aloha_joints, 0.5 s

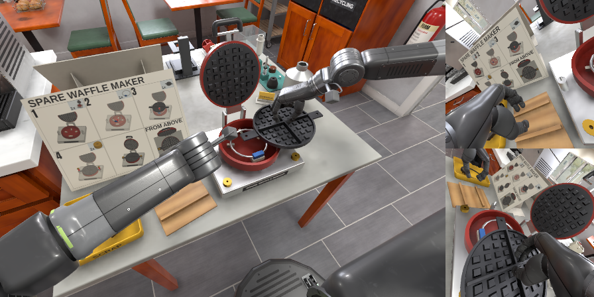R joints 133 43 -123 107 104 -38 13, 518 -118 935, 0 2 -100, 70 71 1, 15, tips 15 33 124, 23 64 125, 6 62 125, -10 43 56, -22 42 51. L joints 127 58 -113 131 64 -82 94, 456 242 912, 0 0 -100, -94 -34 0, 25, tips 15 -27 125, 24 -67 125, 6 -66 125, -10 -40 66, -21 -39 60. Torso joints 193. Base. Camera 133 266 1394, 59 -25 -77, -39 -92 0
[2.209, 1.020, -1.968, 2.280, 1.124, -1.439, 1.633, 0.26, 0.015, -0.027, 0.125, 0.024, -0.067, 0.125, 0.006, -0.066, 0.125, -0.010, -0.040, 0.066, -0.021, -0.039, 0.060, 2.320, 0.755, -2.153, 1.875, 1.811, -0.668, 0.235, 0.16, 0.015, 0.033, 0.124, 0.023, 0.064, 0.125, 0.006, 0.062, 0.125, -0.010, 0.043, 0.056, -0.022, 0.042, 0.051, 0.193, 0.000, 0.000, 0.000]

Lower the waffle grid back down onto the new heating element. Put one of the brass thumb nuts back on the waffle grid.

[2.211, 1.022, -1.967, 2.282, 1.125, -1.440, 1.633, 0.26, 0.015, -0.027, 0.125, 0.024, -0.067, 0.125, 0.006, -0.066, 0.125, -0.010, -0.040, 0.066, -0.021, -0.039, 0.059, 2.284, 0.453, -2.111, 1.745, 1.789, -0.626, 0.434, 0.01, 0.018, 0.061, 0.112, 0.023, 0.052, 0.122, 0.005, 0.046, 0.116, -0.010, 0.043, 0.056, -0.021, 0.041, 0.052, 0.192, 0.000, 0.000, 0.000]
